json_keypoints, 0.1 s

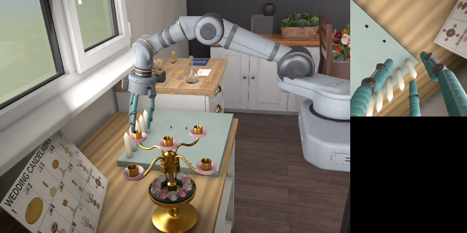R 729 -69 200, 19 10 -98, 3 99 11, 66. Camera 263 933 746, 27 -86 -43, -96 -27 -7
{"arm": {"points": [706.1, -81.5, 317.0, 727.4, -112.1, 195.1, 729.8, -26.9, 204.3]}}

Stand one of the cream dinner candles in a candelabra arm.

{"arm": {"points": [742.6, -102.3, 290.9, 767.8, -132.1, 169.5, 775.0, -47.3, 180.6]}}
